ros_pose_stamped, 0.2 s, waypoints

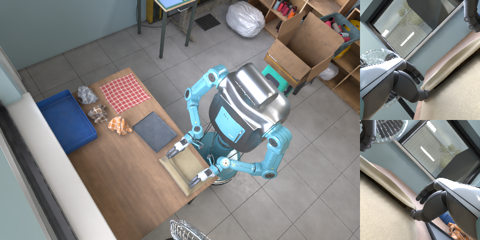R 490 -87 41, 66 -1 -75, 75 -1 66, 28, tips 15 25 124, 21 68 125, 4 69 125. L 492 124 41, 66 -1 -75, -75 1 -66, 29, tips 15 -25 124, 21 -69 125, 4 -69 125. Base. Camera 948 261 1505, -39 -31 -87, -78 61 13
right_pose: {position: {x: 0.4897, y: -0.0872, z: 0.0412}, orientation: {x: 0.666, y: 0.656, z: 0.248, w: 0.253}}
right_gripper: {position: 0.0281}
right_thumb: {thumb_x: 0.0150, thumb_y: 0.0253, thumb_z: 0.1242}
right_index: {index_x: 0.0207, index_y: 0.0682, index_z: 0.1252}
right_middle: {middle_x: 0.0040, middle_y: 0.0686, middle_z: 0.1252}
left_pose: {position: {x: 0.4917, y: 0.1243, z: 0.0414}, orientation: {x: -0.656, y: 0.667, z: -0.253, w: 0.246}}
left_gripper: {position: 0.0288}
left_thumb: {thumb_x: 0.0152, thumb_y: -0.0249, thumb_z: 0.1242}
left_index: {index_x: 0.0211, index_y: -0.0688, index_z: 0.1252}
left_middle: {middle_x: 0.0038, middle_y: -0.0686, middle_z: 0.1251}
base: {forward: 0.0000, left: 0.0000, turn_left: 0.000}

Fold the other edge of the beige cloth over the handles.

right_pose: {position: {x: 0.4788, y: -0.0867, z: 0.0453}, orientation: {x: 0.670, y: 0.659, z: 0.240, w: 0.243}}
right_gripper: {position: 0.0296}
right_thumb: {thumb_x: 0.0151, thumb_y: 0.0248, thumb_z: 0.1242}
right_index: {index_x: 0.0207, index_y: 0.0686, index_z: 0.1252}
right_middle: {middle_x: 0.0040, middle_y: 0.0689, middle_z: 0.1252}
left_pose: {position: {x: 0.4809, y: 0.1247, z: 0.0459}, orientation: {x: -0.659, y: 0.670, z: -0.244, w: 0.239}}
left_gripper: {position: 0.0304}
left_thumb: {thumb_x: 0.0153, thumb_y: -0.0245, thumb_z: 0.1242}
left_index: {index_x: 0.0211, index_y: -0.0691, index_z: 0.1252}
left_middle: {middle_x: 0.0038, middle_y: -0.0690, middle_z: 0.1250}
base: {forward: -0.0001, left: 0.0000, turn_left: 0.000}
